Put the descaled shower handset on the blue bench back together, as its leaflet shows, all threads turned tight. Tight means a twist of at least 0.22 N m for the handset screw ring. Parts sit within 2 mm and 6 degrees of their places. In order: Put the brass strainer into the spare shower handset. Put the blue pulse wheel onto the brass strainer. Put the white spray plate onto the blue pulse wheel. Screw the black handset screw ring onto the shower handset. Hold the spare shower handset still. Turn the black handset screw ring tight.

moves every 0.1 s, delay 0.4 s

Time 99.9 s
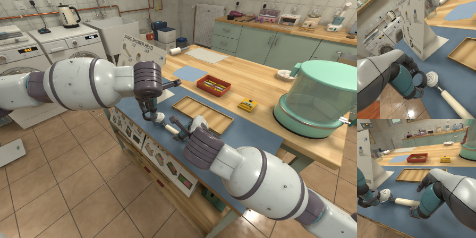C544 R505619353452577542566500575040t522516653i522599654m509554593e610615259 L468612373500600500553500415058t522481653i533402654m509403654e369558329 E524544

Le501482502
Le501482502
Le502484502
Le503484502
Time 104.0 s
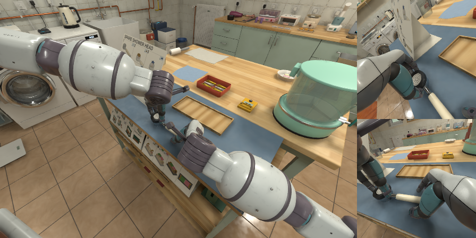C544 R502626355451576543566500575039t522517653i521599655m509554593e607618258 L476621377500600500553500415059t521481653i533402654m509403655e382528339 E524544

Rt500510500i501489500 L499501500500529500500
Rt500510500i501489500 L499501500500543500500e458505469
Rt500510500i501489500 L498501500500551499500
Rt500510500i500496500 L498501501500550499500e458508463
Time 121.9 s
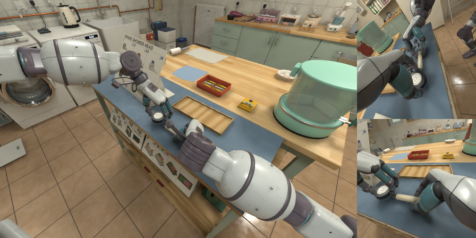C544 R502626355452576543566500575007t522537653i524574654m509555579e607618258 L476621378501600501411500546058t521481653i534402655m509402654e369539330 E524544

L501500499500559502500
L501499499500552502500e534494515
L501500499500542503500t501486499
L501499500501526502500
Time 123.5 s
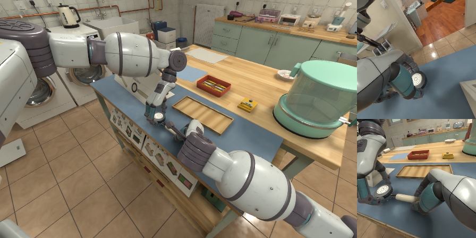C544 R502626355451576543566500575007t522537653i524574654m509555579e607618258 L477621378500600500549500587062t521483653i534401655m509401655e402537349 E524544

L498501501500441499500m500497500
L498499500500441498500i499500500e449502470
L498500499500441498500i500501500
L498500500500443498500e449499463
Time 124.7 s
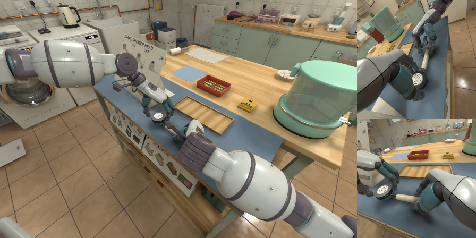C544 R502626355451576543566500575007t522537653i524574654m509555579e607618258 L476620379499600499400499500073t521489653i533396655m509395655e360537321 E524544

L500501498501469500500e495508493
L500501499501468500500
L500501499501467500500
L500500499501466500500
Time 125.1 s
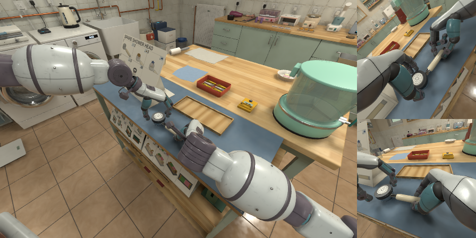C544 R502626355451576543566500575007t522537653i524574654m509555579e607618258 L476620379500600499408499461073t521489653i533396655m509395655e356538317 E524544

L500499500501462501500
L500500500501459501500e520500521
L501500500501456501500
L501500499501451501500
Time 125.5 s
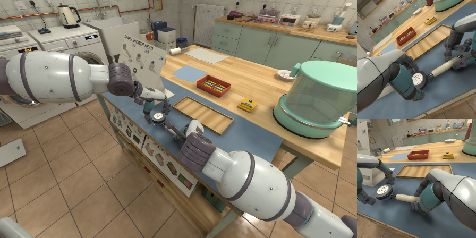C544 R502626355451576543566500575007t522537653i524574654m509555579e607619258 L476621378500600499438499421073t521489653i533396655m509395655e355541317 E524544

L501499499501448502500e547500540
L502501499501453502500
L502500500501463502500e539498529
L500501499500478502500
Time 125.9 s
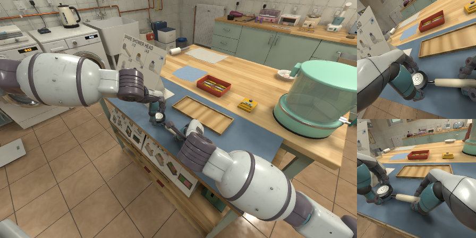C544 R502626355452576543566500575007t522537653i524574654m509555579e607618258 L476620378501600499484499401073t521489653i533396655m509395655e361540323 E524544

hold
hold
hold
L501501500500501501500t500499500i500502500m500502500
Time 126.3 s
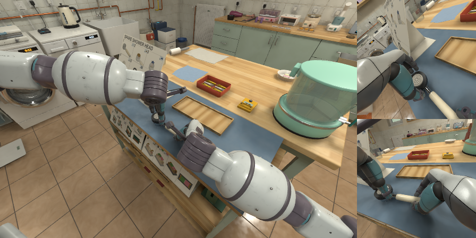C544 R502626355451576543566500575007t522537653i524574654m509555579e607618258 L476620378502600500546499411073t521489653i533396655m509395655e376541336 E524544

L501502500500502501500t500495500i500505500m500506500
L500503500500502500500t500492500i500508500m500509500
L500503500500504500500t500489500i500510500m500510500
L499502500500514500500t500491500i500505500m500505500
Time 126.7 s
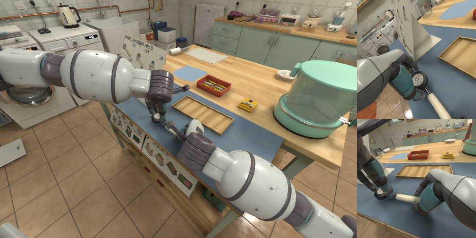C544 R502626355452576543566500575007t522537653i524574654m509555579e607618258 L476620378500600500553500415073t521489653i533396655m509395655e379541338 E524544

L499501500500526500500t500499500i500501500m500501500
L498501501499540500500t500494499i500503499m500503499e461498471
L499502501499549500500t501488498i499506499m500506498
L499501501500551499500t500486498i499507499
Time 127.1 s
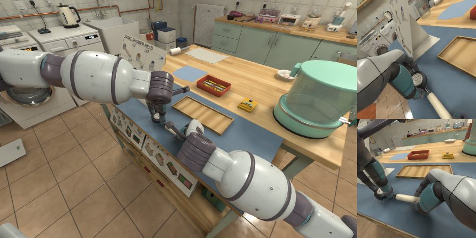C544 R502626355451576543566500575007t522537653i524574654m509555579e607618258 L476621378500600500548500412060t521483654i534403655m509403655e377541336 E524544

L498501501500548498500t500485498i499508499m500508498e463501465
L498500501500544498500m500508499
L499500501500538498500e482495481
L499501501500534498500
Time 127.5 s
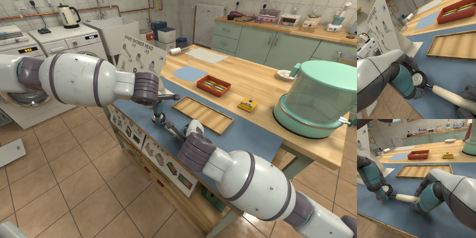C544 R502626355451576543566500575007t522537653i524574654m509555579e607618258 L476622378498600499502499400059t522483653i534403654m509404654e367541328 E524544

L499501501499532498500
L499501501499532499500
L499501502499531499500e501495502
L499500502499530499500
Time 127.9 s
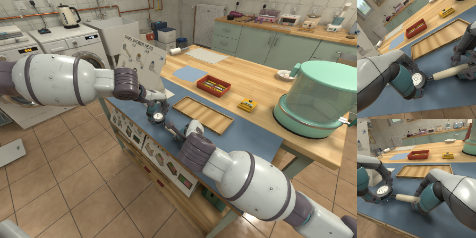C544 R502626355451576543566500575007t522537653i524574654m509555579e607619258 L476622378499600500439499421058t522482653i534403654m509404654e355540317 E524544

L499500502499530500500
L500501502500532500500
Re501500499 L500500502500534500500e513511514
L500500502499535500500
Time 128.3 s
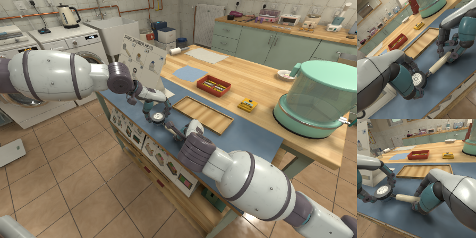C544 R502626355451576543566500575007t522537653i524574654m509555579e607618258 L476621378500600500411500455058t522482653i534403654m509404654e355538317 E524544

L500501502499539500500
L501500502499545500500
L501501502499551501500t498486498e540504534
L501501502499556501500
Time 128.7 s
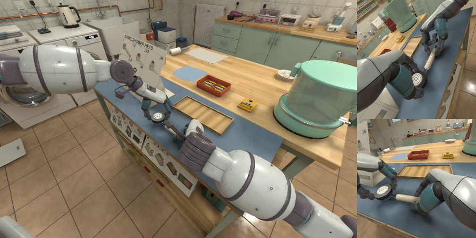C544 R502626355451576543566500575007t522537653i524574654m509555579e607618258 L476621378500600501400500492058t523482653i534403654m509404655e358540320 E524544

L501500501500559501500e552500537
L502500501500559502500
L502500501500557502500e551492530
L501500500499549502500
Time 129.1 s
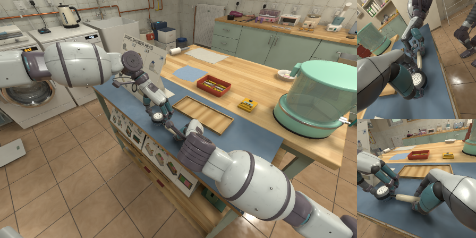C544 R502626355452576543566500575007t522537653i524574654m509555579e607618258 L477622379501600501419500559058t522482653i534403654m509404655e374544334 E524544

Rt499514497i502487496m500501499 L500499500500538502500e532492516
L500500500500522502500
hold
hold
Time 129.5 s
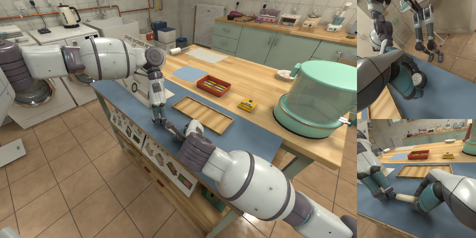C544 R502626355452576543566500575007t522537653i524574654m509555579e607619258 L477621378502600500487500599058t521482653i534403654m508404655e392542345 E524544

hold
hold
hold
L499500501
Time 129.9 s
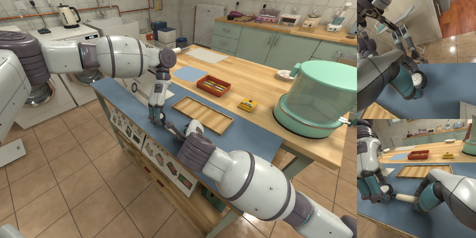C544 R502626355451576543566500575007t522537653i524574655m509556578e607619258 L477622378501600499513501599058t521482653i534403654m508404655e396542347 E524544

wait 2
L500499501t501487499
L500498501501499500500t501494500i500504500m500504499
L499497501t500501500i500499500m500501500
L499496500500498500500m500499500
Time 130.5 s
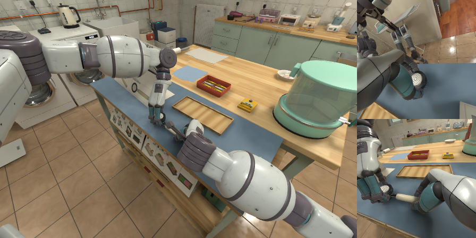C544 R502626355451576543566500575007t522537653i524574655m509556578e607619258 L477622379500600499513501599058t520482653i534403654m508404655e396541347 E524544

L500495501500496500500i500499500
L500497501500486500500t500501500i500499500m500499500
L500499501500474500500i500498500m500499500e483500492
L498500501500460500500t501505500i500495500m500495500
L498500501500449500500t501505500i500494500m500493499e458501477
